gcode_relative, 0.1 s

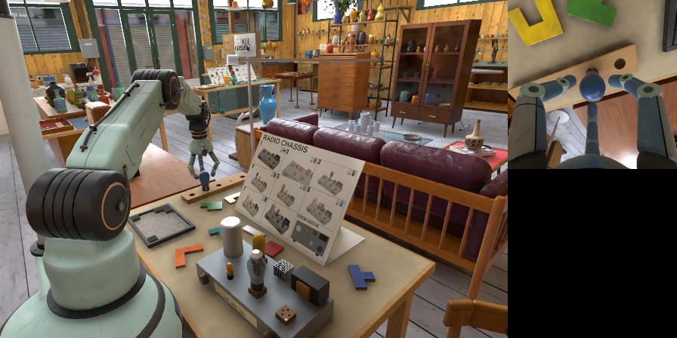R 468 475 95, -1 -1 -100, -64 77 0, 55, tips 0 -36 146, 31 18 146, -31 18 147. Base. Camera -53 -546 565, 56 74 -38, 78 -62 -5

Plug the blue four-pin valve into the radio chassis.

G91 G1 X-0.1 Y0.5 Z-4.3 A0.0 B0.0 C0.0 S55.6
